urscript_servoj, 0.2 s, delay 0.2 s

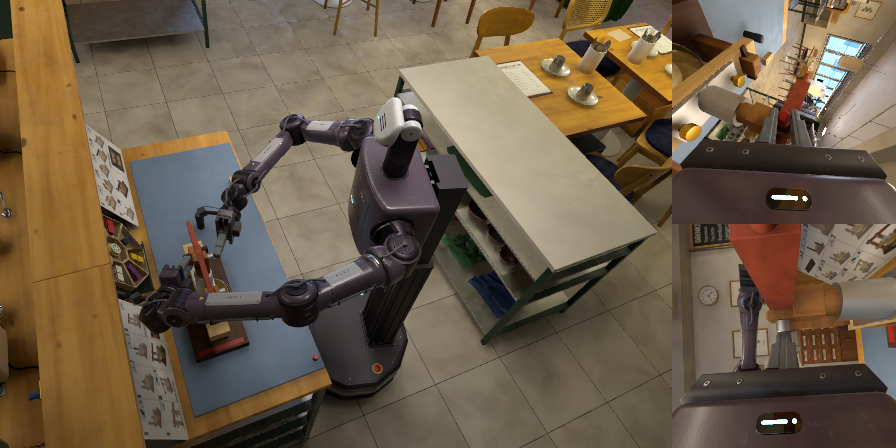R joints 56 41 -73 99 -7 20 -28, 550 76 315, 26 97 0, 0 0 -100, 0. L joints 92 26 -113 41 -24 91 -27, 633 107 316, -29 -91 -30, 8 -34 94, 17. Torso joints 737. Base. Camera 481 858 1490, -20 -58 -79, -98 15 13
servoj([0.9796, 0.7188, -1.2732, 1.7245, -0.1244, 0.3447, -0.4804]) # right
rq_move(255) # right
servoj([1.6131, 0.4523, -1.9806, 0.7094, -0.4125, 1.5897, -0.4775]) # left
rq_move(216) # left
set_torso([0.737])
set_base([0.000, 0.000, 0.0000])

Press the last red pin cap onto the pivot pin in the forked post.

servoj([0.9780, 0.7218, -1.2729, 1.7294, -0.1237, 0.3431, -0.4803]) # right
servoj([1.6130, 0.4511, -1.9826, 0.7030, -0.4108, 1.5960, -0.4759]) # left
rq_move(186) # left
set_base([0.000, 0.000, -0.0002])
